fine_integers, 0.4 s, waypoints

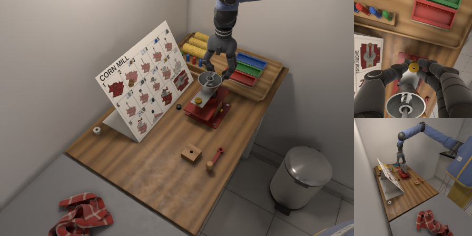R 791 -342 143, -3 -1 -100, -86 -51 3, 21, tips 0 -23 176, 15 20 178, -15 20 177. Base. Camera 221 301 873, 51 -39 -77, -60 -80 0
79092,-34203,14313,27070,-15496,-303,2056,0,-2284,17576,1517,2047,17774,-1517,1997,17719,0,0,0

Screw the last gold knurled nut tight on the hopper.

78934,-34141,14288,29521,-9998,-263,1915,0,-2484,17676,1517,1651,17775,-1517,1697,17819,4,9,1
